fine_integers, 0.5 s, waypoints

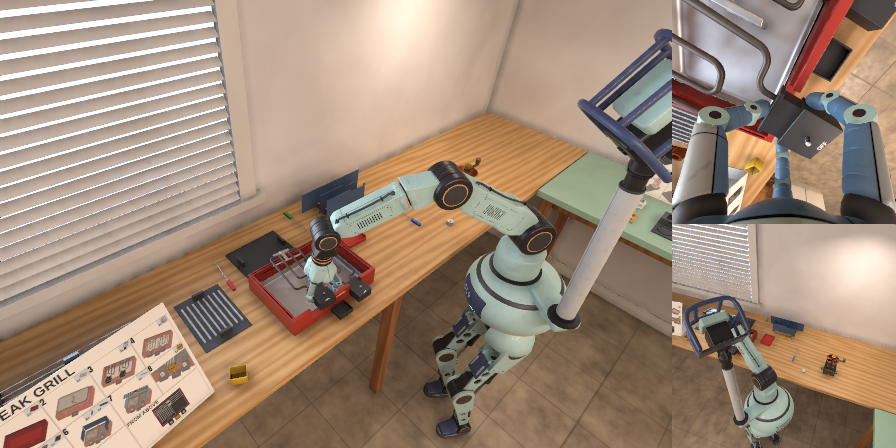R 647 36 135, 5 -8 -100, -48 87 -9, 51, tips 0 -26 145, 34 17 146, -33 16 146. Base. Camera 747 867 1103, -13 -76 -64, -99 14 4
64749,3595,13497,-7735,30085,-1354,5057,0,-2567,14473,3351,1667,14572,-3304,1610,14564,0,0,0

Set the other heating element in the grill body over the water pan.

64989,4818,11428,-9126,29562,-1298,3534,0,-1589,14035,-1423,626,12071,1414,536,11965,-8,-14,0
